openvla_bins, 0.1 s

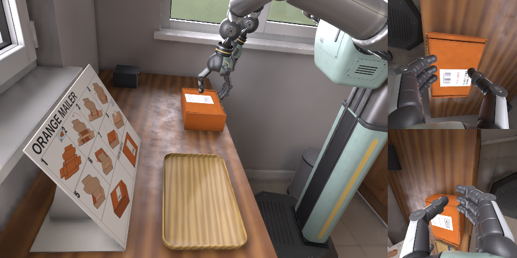R 116 -277 1213, -50 71 51, 86 36 35, 15, tips 0 -17 145, 23 15 146, 0 16 147, -23 16 147. L 69 -145 1007, -24 83 50, -96 -14 -23, 61, tips 0 40 145, 23 -38 147, 0 -39 147, -23 -39 147. Base. Camera 1336, 12 -85 -52

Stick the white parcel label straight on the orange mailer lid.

128 128 128 128 128 128 30 128 128 128 128 128 128 128 128 128 128 128 128 135 136 112 128 129 127 123 128 128 128 128 128 128 128 128 128 128 128 128 128 128 128
